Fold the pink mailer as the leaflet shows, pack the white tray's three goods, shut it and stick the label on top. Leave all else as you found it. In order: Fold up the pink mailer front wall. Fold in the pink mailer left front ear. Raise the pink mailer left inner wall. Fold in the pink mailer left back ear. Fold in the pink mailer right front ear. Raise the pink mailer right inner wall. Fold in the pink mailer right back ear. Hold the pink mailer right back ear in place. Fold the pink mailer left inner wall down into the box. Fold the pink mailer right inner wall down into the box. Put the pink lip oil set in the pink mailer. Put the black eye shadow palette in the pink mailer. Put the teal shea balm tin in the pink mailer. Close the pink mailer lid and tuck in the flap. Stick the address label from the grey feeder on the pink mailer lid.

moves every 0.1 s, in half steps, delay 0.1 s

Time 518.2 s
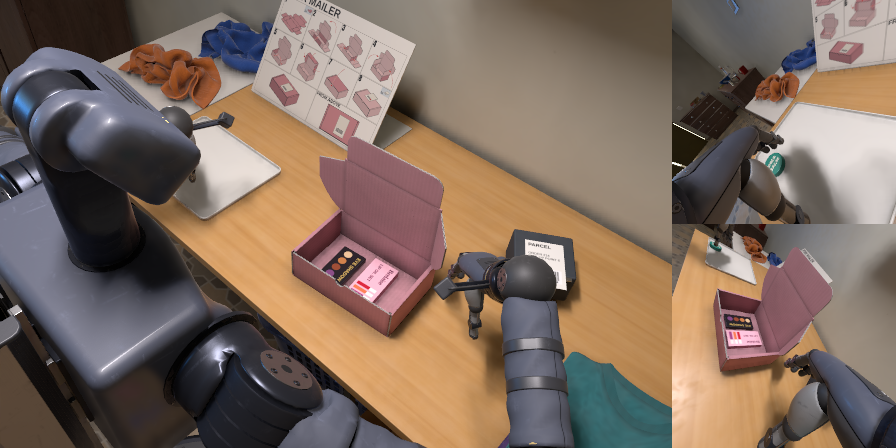C548 R562704392500600503487497599096t515488623i521605624m504606625r487606622l472604602e561676291 L421723501499600507537507407096t515511623i521396625m504395625r487395622l472397603e352676449

L422512552490480498500
L433522542492482499500e484492486
L461516524
L488504508
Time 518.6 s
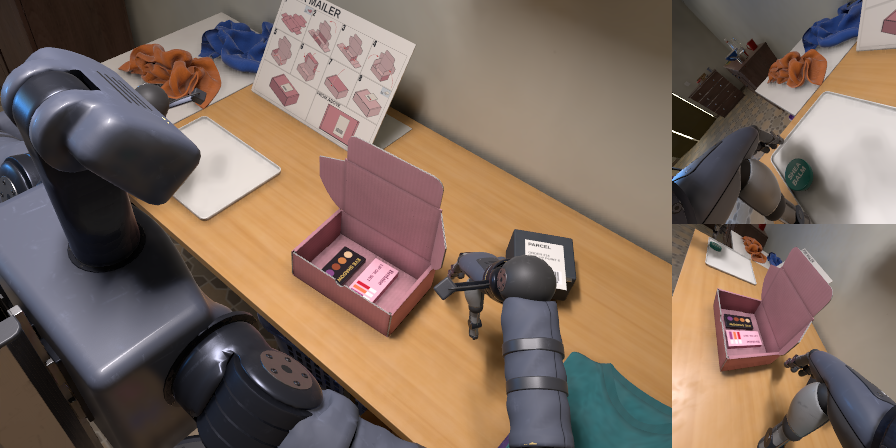C548 R562704392500600503487497599096t515488623i521605624m504606625r487606622l472604602e561676291 L405726511500600500549500413096t515511623i521396625m504395625r487395622l472397603e348673447

hold
hold
hold
hold
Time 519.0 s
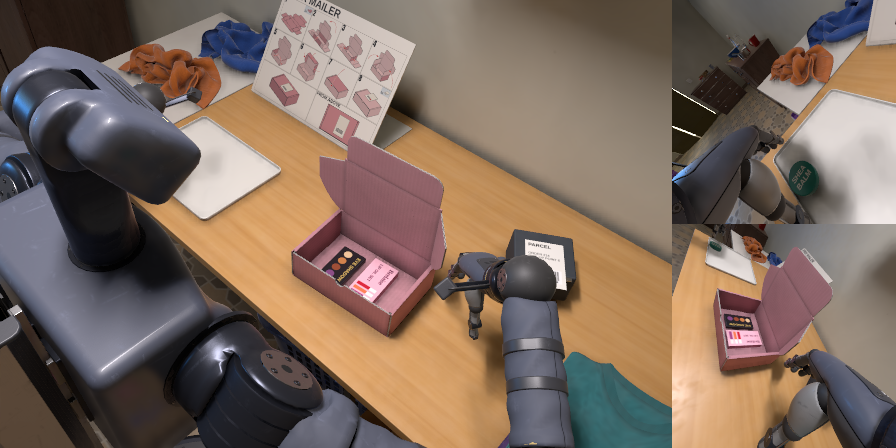C548 R562704392500600502487497599096t515488623i521605624m504606625r487606622l472604602e561676291 L405726512500600500549500413096t515511623i521396625m504395625r487395622l472397603e348673447

L498528504t500490501i500505500m500506500r500504500l500502501
L499554506
L500556504t500491501r500504500l500502501
L499544502t500493500m500505500r500504500
